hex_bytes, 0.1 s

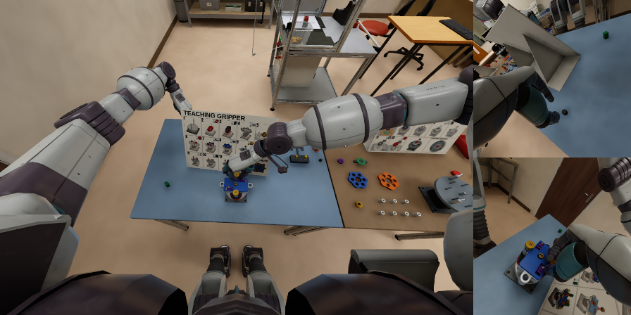R 4 627 272, -10 99 -2, -99 -10 -13, 12, tips 25 43 153, 34 70 153, 10 82 156. L -278 676 629, 1 100 0, -73 1 68, 15, tips 21 -33 153, 23 -83 155, 9 -54 93. Base. Head 0 60. Camera 748, 0 87 50, 100 0 0

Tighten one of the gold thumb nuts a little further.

7FD8057E9800800800E688057E28007F78127F9800800800800800800800800800E03800800800800800800800800800800800800800800
